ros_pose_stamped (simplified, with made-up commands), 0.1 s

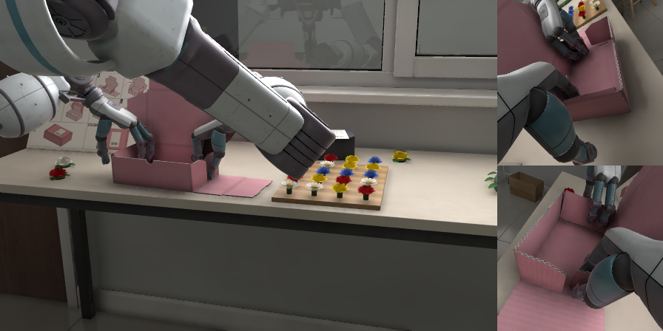R 779 -87 773, -21 6 -98, 20 98 2, 0, tips 22 49 153, 29 67 156, 6 66 152. L 780 158 799, 3 0 -100, -27 96 -1, 84, tips 21 -10 153, 30 -107 154, 6 -122 154. Base. Camera -550 -611 1199, 92 28 -28, 29 -96 -2
right_pose: {position: {x: 0.7789, y: -0.0866, z: 0.7731}, orientation: {x: -0.097, y: -0.989, z: -0.021, w: 0.108}}
right_gripper: {position: 0.0000}
right_thumb: {thumb_x: 0.0222, thumb_y: 0.0492, thumb_z: 0.1531}
right_index: {index_x: 0.0287, index_y: 0.0666, index_z: 0.1557}
right_middle: {middle_x: 0.0059, middle_y: 0.0658, middle_z: 0.1516}
left_pose: {position: {x: 0.7803, y: 0.1583, z: 0.7987}, orientation: {x: -0.136, y: 0.991, z: -0.005, w: 0.015}}
left_gripper: {position: 0.0842}
left_thumb: {thumb_x: 0.0213, thumb_y: -0.0099, thumb_z: 0.1532}
left_index: {index_x: 0.0303, index_y: -0.1066, index_z: 0.1543}
left_middle: {middle_x: 0.0059, middle_y: -0.1223, middle_z: 0.1543}
base: {forward: 0.0000, left: 0.0000, turn_left: 0.000}

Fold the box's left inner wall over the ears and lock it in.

right_pose: {position: {x: 0.7702, y: -0.0891, z: 0.7406}, orientation: {x: -0.093, y: -0.987, z: -0.008, w: 0.133}}
right_thumb: {thumb_x: 0.0235, thumb_y: 0.0705, thumb_z: 0.1452}
right_index: {index_x: 0.0287, index_y: 0.0497, index_z: 0.1492}
right_middle: {middle_x: 0.0063, middle_y: 0.0613, middle_z: 0.1514}
left_pose: {position: {x: 0.7930, y: 0.1602, z: 0.7967}, orientation: {x: -0.049, y: 0.999, z: -0.003, w: 0.008}}
left_gripper: {position: 0.0801}
left_thumb: {thumb_x: 0.0213, thumb_y: -0.0139, thumb_z: 0.1532}
left_index: {index_x: 0.0298, index_y: -0.1058, index_z: 0.1544}
left_middle: {middle_x: 0.0058, middle_y: -0.1221, middle_z: 0.1544}
base: {forward: 0.0000, left: -0.0001, turn_left: 0.000}
